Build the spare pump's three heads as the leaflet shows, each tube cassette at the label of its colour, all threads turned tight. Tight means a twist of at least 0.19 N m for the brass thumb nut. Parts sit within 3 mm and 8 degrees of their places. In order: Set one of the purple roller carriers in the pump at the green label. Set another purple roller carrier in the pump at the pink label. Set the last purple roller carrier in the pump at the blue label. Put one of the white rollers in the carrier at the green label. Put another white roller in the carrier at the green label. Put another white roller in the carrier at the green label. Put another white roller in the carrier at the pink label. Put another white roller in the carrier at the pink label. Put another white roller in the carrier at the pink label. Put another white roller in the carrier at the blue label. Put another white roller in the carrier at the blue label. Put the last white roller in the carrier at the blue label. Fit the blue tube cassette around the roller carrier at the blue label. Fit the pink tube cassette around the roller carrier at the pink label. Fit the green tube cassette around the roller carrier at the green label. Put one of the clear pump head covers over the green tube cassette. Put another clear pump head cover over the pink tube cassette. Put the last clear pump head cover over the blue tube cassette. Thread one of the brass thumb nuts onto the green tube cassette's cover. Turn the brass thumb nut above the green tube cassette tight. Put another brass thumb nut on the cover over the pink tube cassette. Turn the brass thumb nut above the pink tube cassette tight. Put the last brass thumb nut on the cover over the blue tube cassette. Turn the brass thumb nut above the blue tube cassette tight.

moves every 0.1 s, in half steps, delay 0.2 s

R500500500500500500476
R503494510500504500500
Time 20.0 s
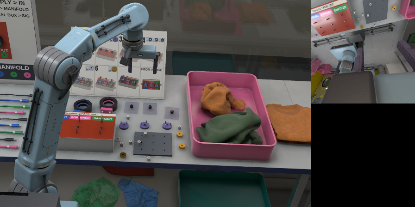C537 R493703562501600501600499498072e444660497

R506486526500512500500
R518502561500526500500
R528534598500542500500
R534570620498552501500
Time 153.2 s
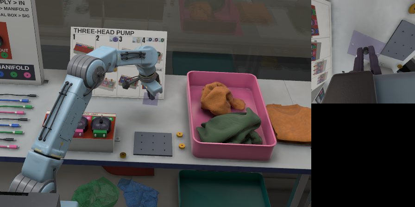C537 R505759605516598510550501414012e453684537

R374496447498498501500
R374500447498496501500
R373502448
R377500448
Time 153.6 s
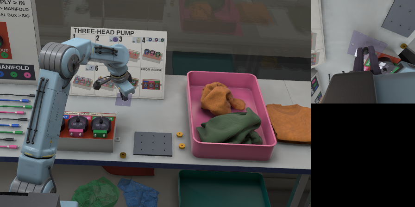C537 R478757594515598510552501415012e436670524

R374500447500498500500
R377500448500496500500
R380500449
R375500449498498501500
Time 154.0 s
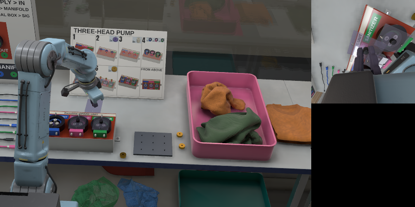C537 R450757582515598511554501416012e424662511

R378502450497496499500
R399508457
R436514472
R466514486
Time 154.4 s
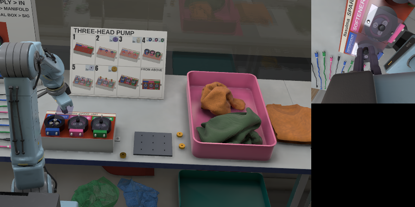C537 R425757572516598510555500417012e417659502

hold
hold
R500500500
hold
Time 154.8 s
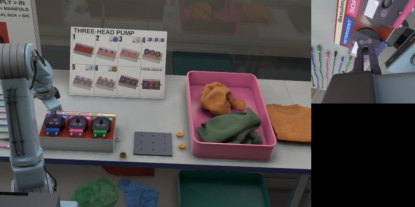C537 R421759570515598510555500417012e415659501

R500504500
R503508501
R503514501
R500520500
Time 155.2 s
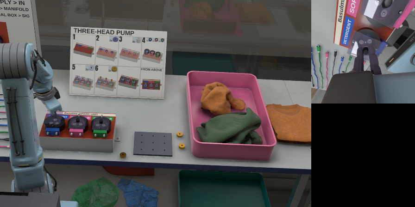C537 R421760570515598510555500417012e415659502

R500522500
R500518500
R500512500
hold
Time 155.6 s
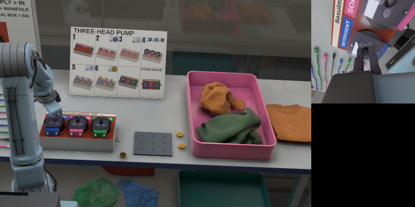C537 R421764570515598510555500417012e414660505

R500502500499500498500
hold
hold
R500502500500500500510
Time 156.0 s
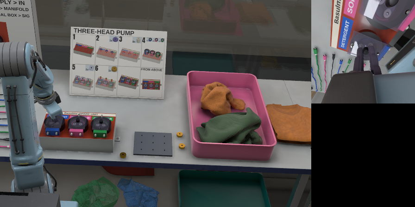C537 R421765570516598510555500417012e414660505

R500502500500500500507
hold
hold
hold
